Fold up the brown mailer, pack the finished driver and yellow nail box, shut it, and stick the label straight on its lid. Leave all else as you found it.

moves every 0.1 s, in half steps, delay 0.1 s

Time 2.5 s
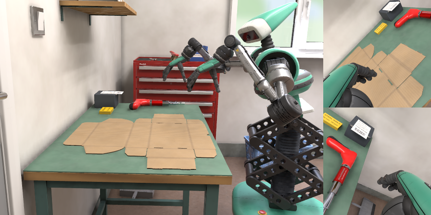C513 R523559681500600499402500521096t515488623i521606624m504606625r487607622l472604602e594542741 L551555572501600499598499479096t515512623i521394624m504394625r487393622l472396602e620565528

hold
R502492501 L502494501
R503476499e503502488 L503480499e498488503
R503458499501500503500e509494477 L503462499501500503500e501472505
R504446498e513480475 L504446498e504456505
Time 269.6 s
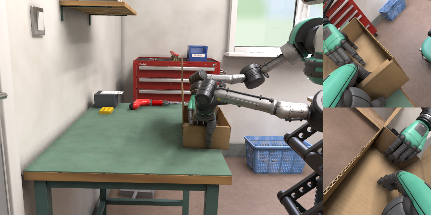C513 R546591545499600497495497400096t516489622i521606624m503607625r488607622l472605602e613545617 L547590500500600500484500401003t518460622i522442625m504443623r487443620l472442609e616547448

Lt503472486i498518492m500508495
Rm500500501 L499498502
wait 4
Rm500499500
hold
Rt500503500
hold
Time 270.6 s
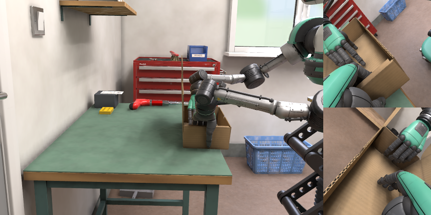C513 R546591545499600497495497400096t517489622i521606624m504607625r488607622l472605602e613545617 L547590500500600500484500401003t518461622i524442625m504443623r487443620l472442609e616547449

hold
L499502502
Rm500498502 L499506502
Rm500497502 L499510502
L499514502
L499516502
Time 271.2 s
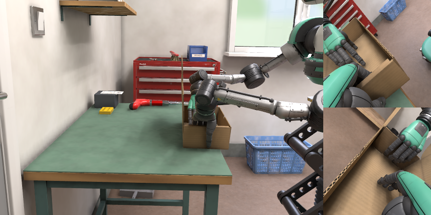C513 R546591545499600497494497400096t516489622i521606624m504608625r488607622l472605602e613545617 L547590500500600500484500401003t518461622i524442624m504443622r487443620l472442609e616547449

L500520500
Rm501496501 L500522500t502472486i496519492m501508496r500501500
L500524500
L499526502t502471485i498517493m501505499
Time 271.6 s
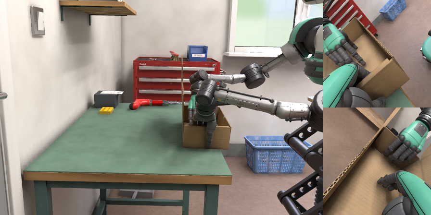C513 R546590545499600497494497400096t516490622i521606624m503608625r488607622l472605602e613545617 L547590500499600501484500401003t518461622i520442624m504444622r487443620l472442609e616547449

hold
Rm501495501
hold
Rm502495501
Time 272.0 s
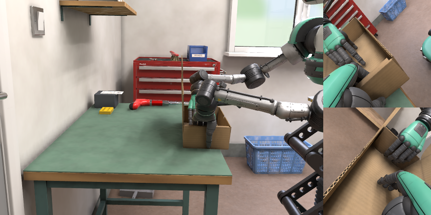C513 R546591545498600497494497400096t516489622i521606624m504607625r488607622l472605602e613546617 L547590500499600501484500401003t518461622i522442625m505443623r487444620l472442609e616547449

hold
hold
Rm502494501
hold
hold
hold
hold
Rm502494502
hold
hold
Rm502493502
hold
Rm502493501
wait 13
Rm501493502
hold
hold
hold
hold
Rm501493501
hold
hold
hold
hold
hold
hold
hold
Rm501494501 L500528500
L499530497
L500532496
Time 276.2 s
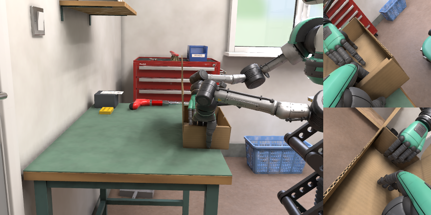C513 R546590545498600497494497400096t515489622i521606624m504606625r488607622l472605602e613546617 L547590500499600501484501401003t518460622i522442625m505443623r487443620l472442609e616547449

L500536496
L500538496
L500540496
L500542496
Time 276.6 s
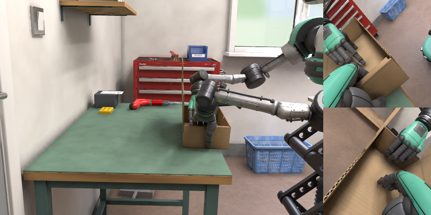C513 R546590545498600497494497400096t515490622i521606624m504606625r488607622l472605602e613546617 L547590500499600501484501401003t519459622i522441625m505442623r487443620l472442609e616547449

hold
hold
hold
hold
Rt502502501
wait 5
Rt503503501
Rm501495502
hold
Rt503502500m502496501
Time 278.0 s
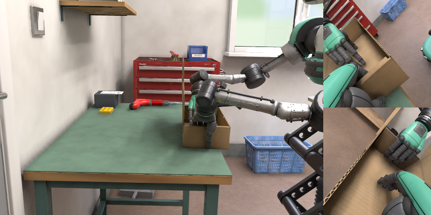C513 R546590545498600497494497400096t515489622i521606624m504606625r488607622l472605602e613546617 L547591500499600502484501401003t519459622i522441625m505442623r487443620l472442609e616547449

hold
hold
hold
Rt503502501m501496501
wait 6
Rm501497501
hold
hold
R496514502 L500532496
R496510502499502497500 L499524497
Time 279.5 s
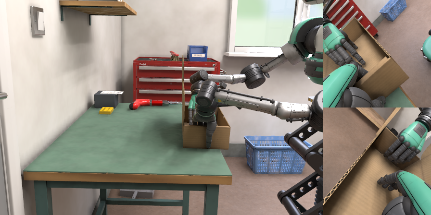C513 R546590545498600497494497400096t515490622i521606624m504606625r488607622l472605602e613545617 L547591500499600502484501401003t519459622i522441625m505442623r487443620l472442609e616547449

R495506501501504498500t503502500 L498516499
R492504502501504498500 L496508502
R482502503501504498500m499498501 L485504502
R467500504t498498501 L470504503
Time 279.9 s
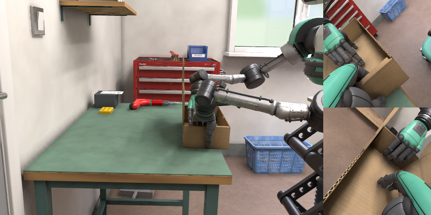C513 R545590545499600497493497400096t518491622i521606624m506605626r488607622l472605602e613545617 L546590500500600500484500401003t519459622i522441625m505442624r487443620l472442609e615547450

R456500504t497496501 L457504502
R449502504m498500500 L450504502
R447502503 L447504503
R450502502 L451504503
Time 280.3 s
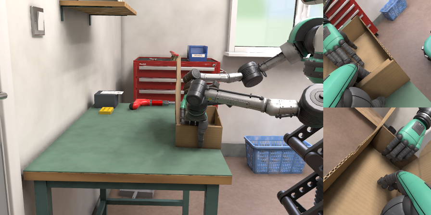C513 R536590546500600497492497400096t516488623i521606624m504604626r488607622l472605602e607541610 L537590501500600501484501401003t518459622i522441625m505441624r487442621l472442609e608543457

R468500502m499501499 L468504502
Lr501503499l501502499
Rm500502499
Rm501501500
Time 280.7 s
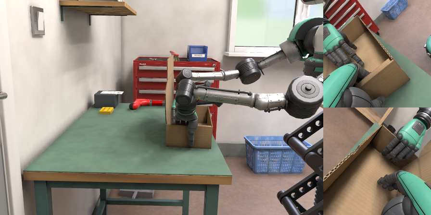C513 R530590546500600497492497400096t516488623i521606624m503605625r488607622l472605602e605538606 L532590501500600500484500401003t518460622i522441625m505441624r488442621l472443609e604540460

R500500500 Lt501478490i498514494m500506497r500502499l500501500
R500488500 Lt500492497i499505498m500502499r500501500l500501500
R500470500 L502502501t500501500i500499500m500499500r500499500l500499500
R504442509503500499500 L501502503t500501500i501499500m500499500r500498500l500498500
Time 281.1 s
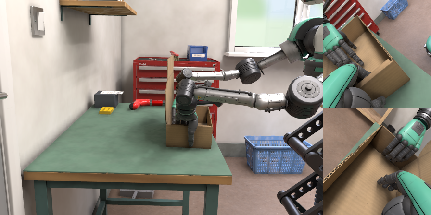C513 R531588546500600497492497400096t515488623i521606624m504606625r488607622l472605602e605538607 L532590501500600500484500401005t518460622i522441625m505441624r488442621l472443609e604541460

R509422517e495476535 L500502504t500501500i501498500m500498500r500498500l500497500
R513410522505500499500 L501502505t500501500i500498500m500497500r500497500l500497500
R513414522505500499500 L501500505t499507500i500494500m500494500r500494500l500493500
R508446514 Lt498516501i499489500m500489501r500489501l500488500
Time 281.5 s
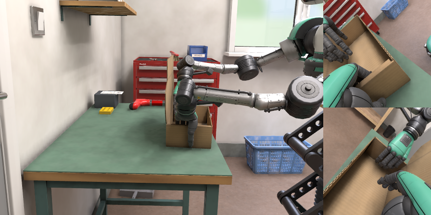C513 R532572550500600500492500400096t515488623i521606624m504606625r488607622l472605602e604533614 L532590502500600500484500401010t518463623i522438625m505438624r488439621l472440609e604541460

R501480505503500499500 Lt498518501i499489500m500489501r500489501l500489501
R500500500 Lt498512501r500491501l500489500
Lt499505501
Lr500498500
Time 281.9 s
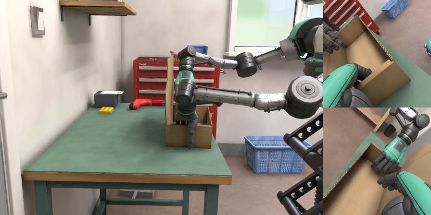C513 R533567551500600502492502400096t515488623i521606624m504606625r488607622l472605602e603532614 L532590502500600500484500401039t516481624i521426625m505427625r488426622l472425609e604541460

hold
L503500499
L503500499
hold
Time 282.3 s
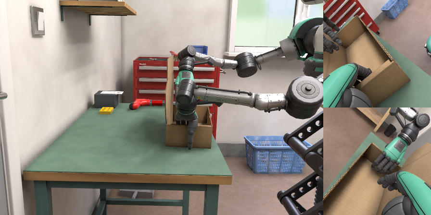C513 R533568551500600502492502400096t515488623i521606624m504606625r488607622l472605602e603532614 L532590502500600500484500401040t515481624i521426625m505426625r488425622l472423609e605541460

hold
R511486537500506500500 L502464501
R522472576498510499500 L503430502
R527462598498514499500 L503412502
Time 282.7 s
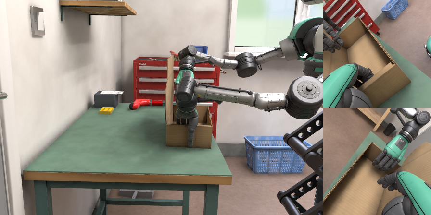C513 R534565558500600502488502401096t515488623i521606624m504606625r488607622l472605602e606532621 L532583502500600500484500401040t515481624i521426625m505426625r488425622l472423609e604540459

R528464596500514500500 L504416500
R526464595500512500500 L508424491501494498500
R526466593501512498500 L512436479501484498500
R532478594499512497500 L521452466498474499500e528500449
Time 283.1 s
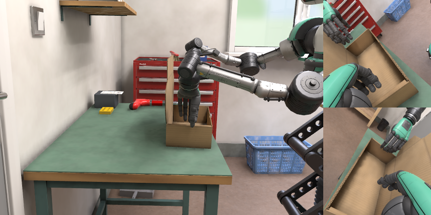C513 R540558578500600502479501402096t515488623i521606624m504606625r488607622l472605602e614532635 L534568500500600500489500401040t515481624i521426625m505426625r488425622l472423609e605537454

R539488594501512498500 L529462457498468499500
R543496596501512498500 L532466451498466499500
R544496594500512500500e563486562 L532468451500464500500
R541498595498512499500e567480559 L531468453500464500500
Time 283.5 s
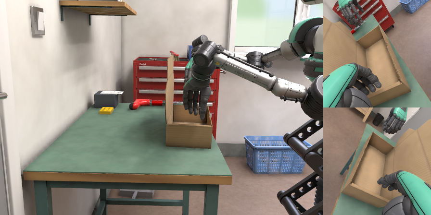C513 R548556598500600501470501404096t515488623i521606624m504606625r488607622l472605602e627531648 L540560491500600499513499401040t515481624i521426625m505426625r488425622l472423609e614538442

R541498595501512498500 L530470455498466499500
R542496593501512498500 L518480471499480497500
R541496588501512498500 L506492490501492498500
R524498557
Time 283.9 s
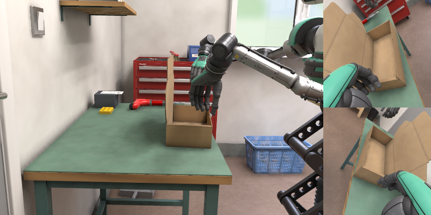C513 R556555617500600502462502408096t515488623i521606624m504606625r488607622l472605602e641526659 L544556485501600499529499404040t515481624i521426625m505426625r488425622l472423609e620537436

R508500521
hold
hold
R500500500500500500500 L501500498
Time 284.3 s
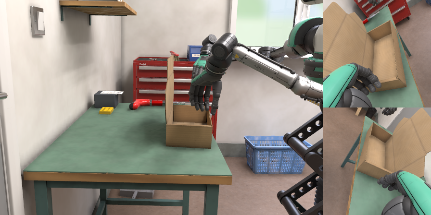C513 R557555620501600502461502408096t515488623i521606624m504606625r488607622l472605602e643525660 L544556485501600499529499404040t515481624i521426625m505426625r488425622l472423609e620537436

hold
R510502522
R526504558504498498500
R539504587507496497500
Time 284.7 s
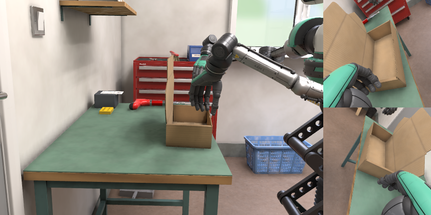C513 R560556625501600503462503408096t515488623i521606624m504606625r488607622l472605602e646523661 L544556485501600499529499404040t515481624i521426625m505426625r488425622l472423609e620537436

R543504599507494497500
R543504599507494497500
R542504598507496497500
R542504598508496498500
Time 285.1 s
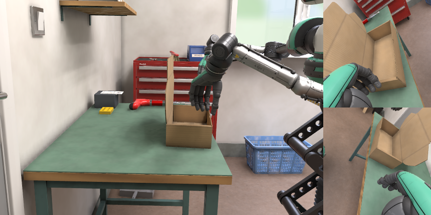C513 R568557646502600507465507407096t515488623i521606624m504606625r488607622l472605602e655516665 L544556485501600499529499404040t515481624i521426625m505426625r488425622l472423609e620537436

R542506598509494496500
R542504598508494495500
R543504596507496497500
R544506597508496498500
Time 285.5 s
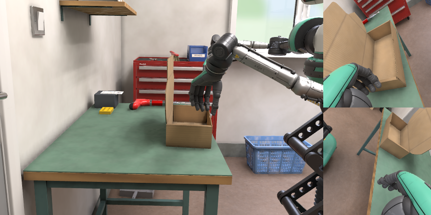C513 R577558666504599512469513406096t515488623i521606624m504606625r488607622l472605602e660509667 L544556485501600499529499404040t515481624i521426625m505426625r488425622l472423609e620537436

R544504597509496496500
R533502576507496497500
R517502538
hold
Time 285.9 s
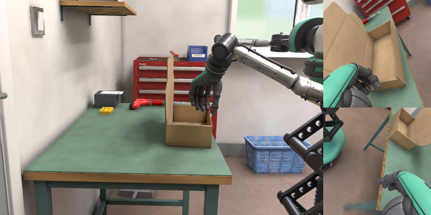C513 R583559681504599516471517406096t515488623i521606624m504606625r488607622l472605602e661506668 L544556485501600499529499404040t515481624i521426625m505426625r488425622l472423609e620537436

hold
hold
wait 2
Rr500498500
R500498500i501500500r500479501l500492504
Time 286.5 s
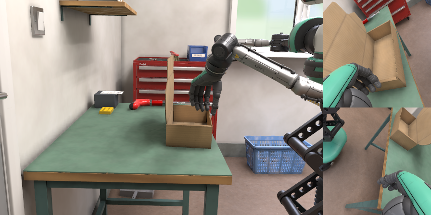C513 R584559681505599517471517406096t515488623i521606624m504606625r488607622l472605602e661506668 L544556485501600499529499404040t515481624i521426625m505426625r488425622l472423609e620537436

Ri502500500m501500500r501447486l503463506
Ri503500500m502500500r502438456l507439486
Rr502460447l506446458
Rr501488461l505475453
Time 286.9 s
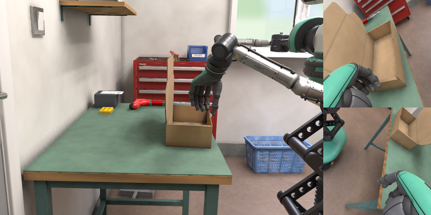C513 R583559681505599517471517406096t515488623i523605624m506606625r489544593l476551599e661507668 L544556485501600499529499404040t515481624i521426625m505426625r488425622l472423609e620537436

Rr501499488l500497473
Rr500500498l500501492
Rr500500498l500500498
Rr500500498l500500498
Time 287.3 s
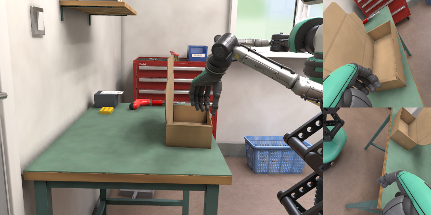C513 R583559681505599517471517406096t516488623i524606624m506606625r490540567l478539560e661507668 L544556485501600499529499404040t515481624i521426625m505426625r488425622l472423609e620537436

Rr500500498
hold
B502496506
B505488518
B509479533
B512471546
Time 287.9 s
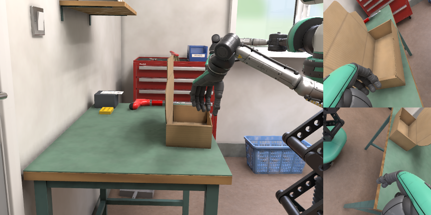C513 R575558680504598517476517404096t515488623i524606624m506606625r490540566l478539560e653506671 L545556482501600499534499406040t515481624i521426625m505426625r488425622l472423609e623537438

B516464558
B519458567
B521455574
B522453577
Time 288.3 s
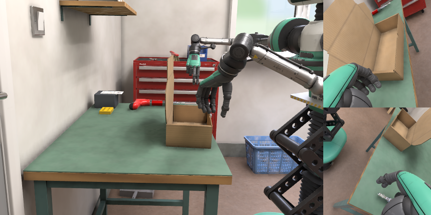C513 R544558677501599517494517402096t515488623i524606624m506606625r490540566l478539560e622506681 L550556476501600499551499414040t515481624i521426625m505426625r488425622l472423609e636537446

B523452578
B522453575
B520457570
B517462561
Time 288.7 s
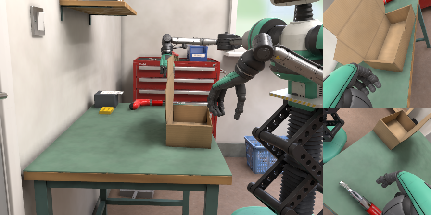C513 R508559664497599517515517403096t515488623i524606624m506606625r490540566l478539560e584507685 L558556470501600499568498427040t515481624i521426625m505426625r488425622l472423609e648537459

B514469550
B510477537
B506486523
hold
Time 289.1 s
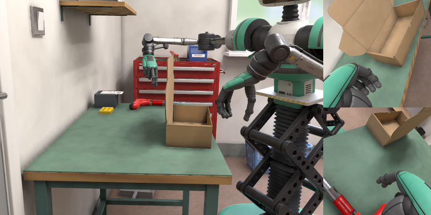C513 R491559654495599516526517405096t515488623i524606624m506606625r490540566l478539560e564507684 L562556467502600499576498435040t515481624i521426625m505426625r488425622l472423609e653537466

hold
hold
hold
hold
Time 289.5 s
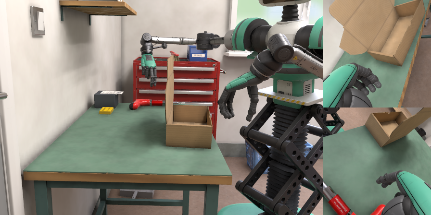C513 R491558654495598517526517405096t515488623i524606624m506606625r490540566l478539560e564507684 L563556466501600499576499435040t515481624i521426625m505426625r488425622l472423609e653537466

hold
hold
hold
R483520513500502500500t500504501i500493501m500496500
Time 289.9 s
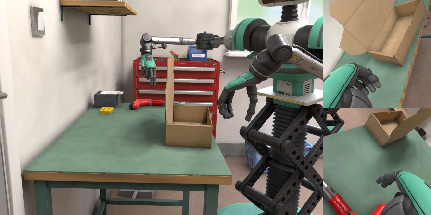C513 R491558654495599516526517405096t515488623i524606624m506606625r490540566l478539560e564507684 L563556467501600499576499435040t515481624i521426625m505426625r488425622l472423609e653537466

R464542529500504500500t500509501i500487501m500491500
R455556536500506500500t500512501i500486501m500488500
R457552532t499512500i500495500m500488500
R474534519502502501500t499505500i500496500m500495500
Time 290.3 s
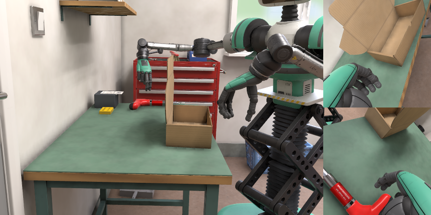C513 R483568660496599516523517404077t515500624i524591626m506594625r490540566l478539560e558517677 L562556467501600499576499435040t515481624i521426625m505426625r488425622l472423609e653537466

Rt500504500m500496500
Rt500506500i500496500r500500499
Rt500502500i500499500
R500506500
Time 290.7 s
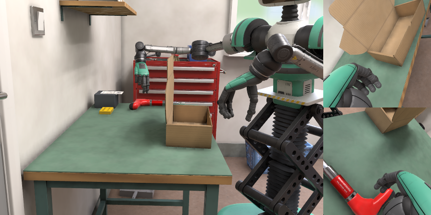C513 R482570661495598517523517404068t515506624i524588626m506590625r490540566l478539560e557518675 L563556467501600499576499435040t515481624i521426625m505426625r488425622l472423609e653537466

R498532499500502500500i500501500
R500560500
R500564500
R499552502
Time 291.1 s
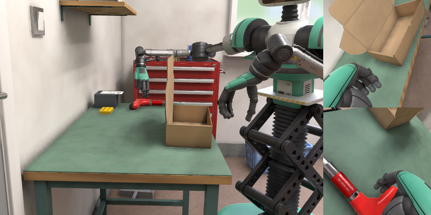C513 R482579661496598517522517404070t515505624i524589626m506590625r490540566l478539560e557521674 L563556467501600499576499435040t515481624i521426625m505426625r488425622l472423609e653537466

R500544500500500500500
R500540500
R500526500
hold
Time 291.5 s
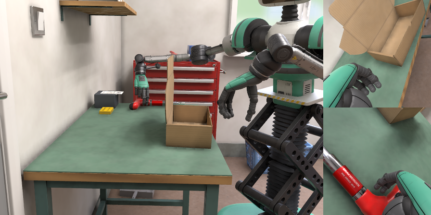C513 R482588661496599517522517404070t515505624i524589626m506590625r490540566l478539560e556525672 L562556467501600499576499435040t515481624i521426625m505426625r488425622l472423609e653537466

hold
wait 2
Rt500503500i500498500m500497500
Rt500505500i500496500m500495500
Rt500505500i500496500m500495500
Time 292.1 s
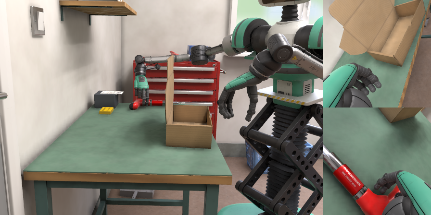C513 R482587661496598517522517404065t515507624i524587626m506587625r490540566l478539560e556525672 L562556467501600499576499435040t515481624i521426625m505426625r488425622l472423609e653537466

Rt500505500i500495500m500495500
Rt500505500i500495500m500495500
Rt500504500i500495500m500495500
Rt500504500i500495500m500499500
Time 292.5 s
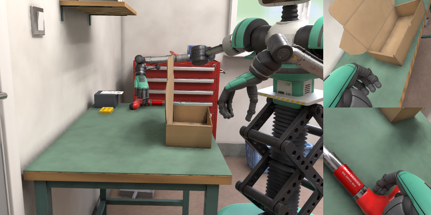C513 R482587661496598517522517404054t515513624i524581626m506582626r490540566l478539560e556525672 L563556467501600499576499435040t515481624i521426625m505426625r488425622l472423609e653537466

R500500500t500504500i500495500
Rt500504500i500495500m500501500
Rt500504500i500495500
Rt500504500i500494500
